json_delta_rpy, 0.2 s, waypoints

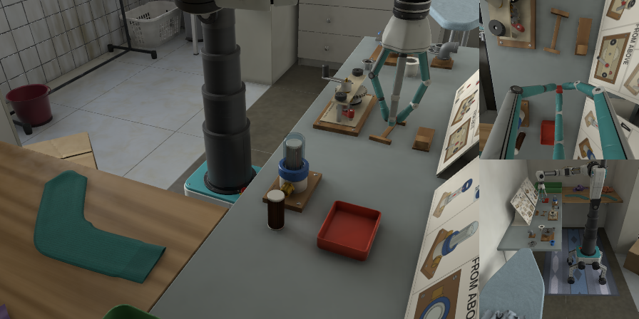R 577 -306 931, -1 0 -100, 92 -40 -1, 13, tips 0 -13 199, 12 6 200, -11 6 199. Base. Camera 694 -1132 1377, -41 72 -56, 88 47 -5

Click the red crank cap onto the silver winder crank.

{"arm": {"position": {"x": 3.0, "y": -2.3, "z": -47.5}, "rotation": {"roll": 0.1, "pitch": -0.6, "yaw": 1.5}, "grip": 0.00, "thumb": {"thumb_x": 0.0, "thumb_y": 7.2, "thumb_z": -2.1}, "index": {"index_x": -7.0, "index_y": -6.2, "index_z": -2.6}, "middle": {"middle_x": 5.0, "middle_y": -4.3, "middle_z": -2.0}}, "base": {"forward": 0.0, "left": -0.1, "turn_left": 0.0}}
